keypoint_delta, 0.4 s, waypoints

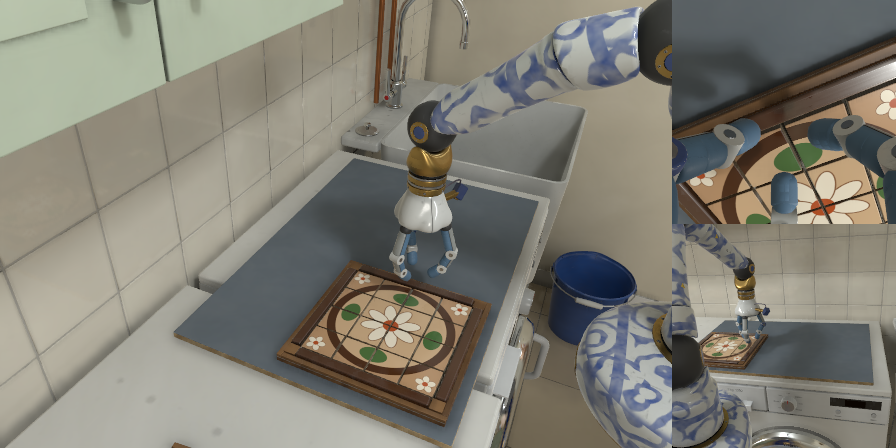R 148 577 746, 0 100 -4, 18 -4 -98, 35, tips 0 -25 147, 22 13 146, -23 13 147. Base. Camera 651, 1 55 83, 100 -2 0

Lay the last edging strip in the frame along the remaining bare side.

R502492493476498502516503518t500500500i500500500m500500500 B500500500
